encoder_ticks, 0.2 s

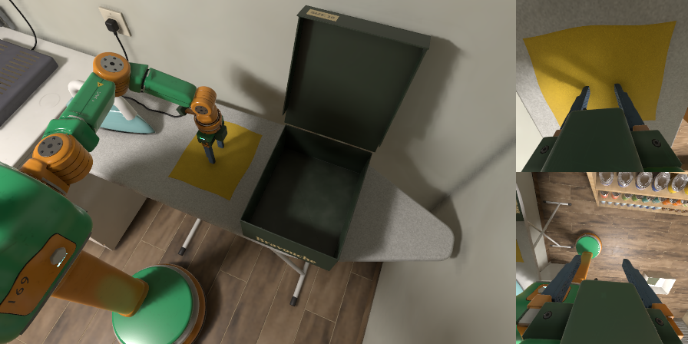R joints 154 23 -129 60 -38 115 -152, 336 -181 1278, 0 0 -100, 0 -100 0, 80. L joints 94 110 -118 94 86 -67 -15, 186 465 898, -1 0 -100, 0 -100 0, 47. Torso joints 867. Camera 521 52 1722, -21 43 -88, 92 40 -2
3803,2312,585,2728,1613,3356,316,80,3123,3299,703,3117,3029,1291,1883,47,867

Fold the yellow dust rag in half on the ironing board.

3803,2312,585,2728,1613,3356,316,80,3122,3299,701,3115,3030,1293,1881,47,867
